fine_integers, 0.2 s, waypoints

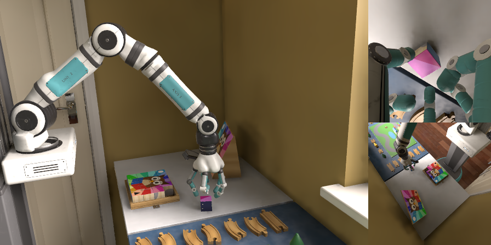R 605 -135 64, 0 0 -100, 96 -29 0, 50, tips 0 -46 147, 26 -8 108, 16 21 147, -15 22 146, -25 -8 108. Base. Camera 258 -1185 631, 24 93 -27, 96 -26 -6
60463,-13482,6443,-25257,-18670,67,5003,0,-4638,14690,2588,-819,10834,1571,2090,14690,-1549,2152,14640,-2541,-823,10831,0,0,0

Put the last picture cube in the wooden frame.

60413,-13451,4645,-25258,-18672,60,5000,0,-4652,14690,2596,-819,10826,1585,2094,14687,-1506,2086,14637,-2550,-823,10823,-8,-20,1
